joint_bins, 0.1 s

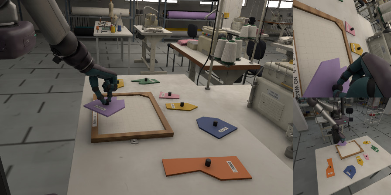R joints 71 67 39 135 -6 -30 -96, 382 -76 104, 19 -24 -95, 80 61 1, 3, tips 15 33 124, 16 57 125, 7 44 69, -10 40 61, -20 39 55. Torso joints 886. Base. Camera 310 -785 427, 27 87 -40, 96 -27 4

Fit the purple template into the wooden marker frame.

112 135 134 129 147 104 135 0 128 128 128 128 128 128 128 128 128 128 128 128 128 128 128 128 128 128 128
